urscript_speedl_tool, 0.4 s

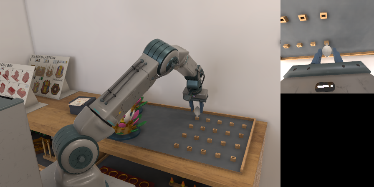R 258 500 1136, 17 94 30, -88 0 48, 36. Base. Camera 568, -2 33 94, 100 5 0

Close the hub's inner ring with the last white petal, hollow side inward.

speedl(in_tool([-0.002, -0.001, 0.029, 0.00, 0.02, 0.00]), a=5)
rq_move(170)
set_base([0.000, 0.000, 0.000])
